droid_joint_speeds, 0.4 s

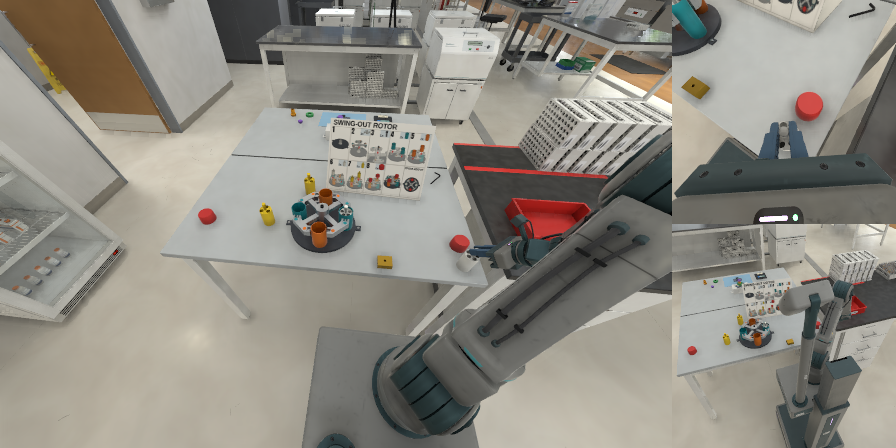R joints 49 27 -3 123 -119 -49 -138, 432 -238 100, 51 39 -77, 60 -80 0, 13. Torso joints 532. Base. Head 6 50. Camera 0 158 689, 64 7 -76, 11 -99 0

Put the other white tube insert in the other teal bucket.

[-0.07, -0.16, -0.03, -0.04, -0.15, -0.10, 0.19, 1.00, 0.000, 0.000, 0.000, 0.000, 0.00, 0.00]
